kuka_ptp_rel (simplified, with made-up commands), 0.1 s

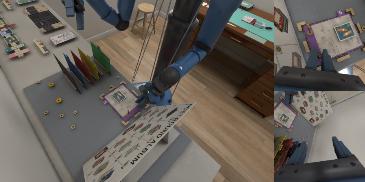R joints 23 6 139 68 -107 64, 450 -158 363, 47 77 -44, 39 28 88, 75. L joints 5 -26 124 17 -73 144, 372 177 54, 44 -25 -86, -49 -87 0, 17. Torso joints 717. Base. Camera 651 390 670, -43 -37 -82, -74 67 8

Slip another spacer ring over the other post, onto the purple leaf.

L: PTP_REL {A1 -0.02, A2 -0.02, A3 -0.42, A4 0.03, A5 0.43, A6 -0.12}
L: GRIP(7.6)
